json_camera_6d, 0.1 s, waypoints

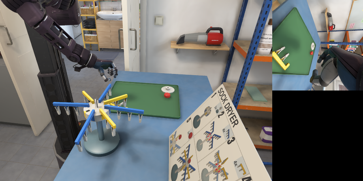R -105 -52 847, 56 83 4, 61 -45 66, 12, tips 14 22 90, 15 57 92, 6 36 62, -8 34 55, -18 33 50. Base. Camera 556, -1 -86 -52
{"arm": {"position": [-0.105, -0.052, 0.847], "rotation": [-0.561, 0.341, 0.754, 0.609, -0.447, 0.655], "gripper": 0.012, "thumb": [0.014, 0.022, 0.090], "index": [0.015, 0.057, 0.092], "middle": [0.006, 0.036, 0.062], "ring": [-0.008, 0.034, 0.055], "little": [-0.018, 0.033, 0.050]}, "base": [0.000, 0.000, 0.000]}

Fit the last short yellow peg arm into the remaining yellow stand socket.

{"arm": {"position": [-0.104, -0.014, 0.870], "rotation": [-0.561, 0.341, 0.754, 0.609, -0.448, 0.655], "gripper": 0.013, "thumb": [0.015, 0.020, 0.091], "index": [0.015, 0.057, 0.092], "middle": [0.006, 0.036, 0.062], "ring": [-0.008, 0.033, 0.055], "little": [-0.018, 0.033, 0.050]}, "base": [0.000, 0.000, 0.000]}
